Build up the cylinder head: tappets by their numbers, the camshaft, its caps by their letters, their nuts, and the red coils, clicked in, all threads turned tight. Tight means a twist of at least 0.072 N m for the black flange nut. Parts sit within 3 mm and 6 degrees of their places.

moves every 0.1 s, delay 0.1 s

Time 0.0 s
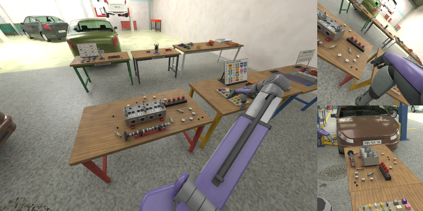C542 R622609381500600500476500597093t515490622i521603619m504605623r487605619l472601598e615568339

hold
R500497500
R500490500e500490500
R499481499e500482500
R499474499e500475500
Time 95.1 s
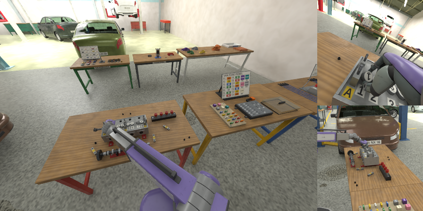C542 R387690391470595511481483597011t515526622i515568623m506536587r491531578l482532570e430643344

Rm500498496r500499496l502499496
Rt503532486i506465486m500498496r500499496l502500496
Rm501498496r500499496l501499496
Rm501499496r500499496l501499496
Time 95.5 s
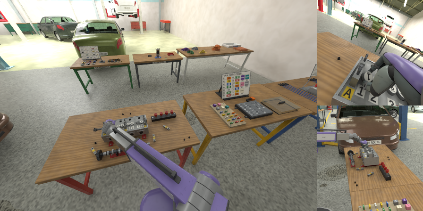C542 R387690391470595511482483597008t515527622i516566623m506533581r492530573l484531564e430643344

R501498499499500499500t503531487m500499496r500499496l500499496
R500496499498500498500m500499496r500499496
R499495500497499495500t504530487m500499496r500499496l500500498
R498494501495499491500m500499496r500499496l500501498
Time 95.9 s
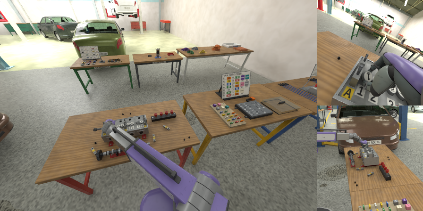C542 R387689391472595509481485597007t514527622i517566623m507532576r492528569l483530559e429641345

R497493503493499487500
R496494503491498485500t505531486m500500497r500500497
R496495503490498484500
R496496503491498485500
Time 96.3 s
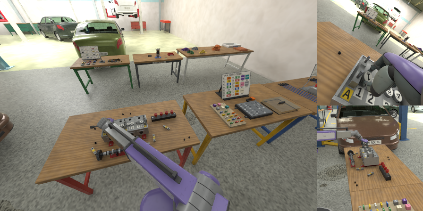C542 R386688392489599499478498597007t514527622i517566623m507532572r492528566l483531557e420635351

R497496502493499488500t506532486m500501498r500501498l501500500
hold
R501498500
hold
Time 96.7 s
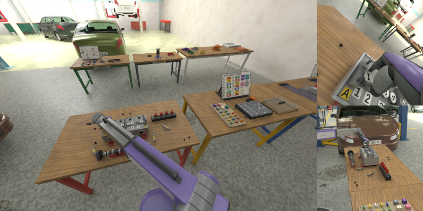C542 R385687392502600491477509597007t515526622i517566623m507532570r492529565l484531557e414632355

R501498500500500500500
hold
R501500499
R502501499501499500500
R502503500
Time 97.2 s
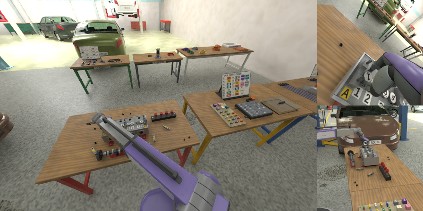C542 R385687392503600491477509597007t515526622i517566623m507533570r492529565l484531557e414632355

R502505500501500500500
R501506500
R501506499
R501503499
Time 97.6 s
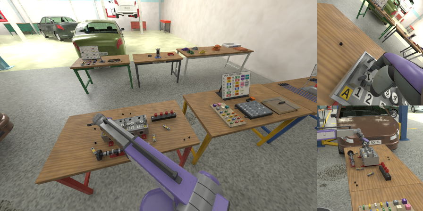C542 R385690392503600492477508597007t515526622i517566623m507533570r492529565l484531557e414634355

hold
R501499500t506532486i505465487r500500498
hold
hold
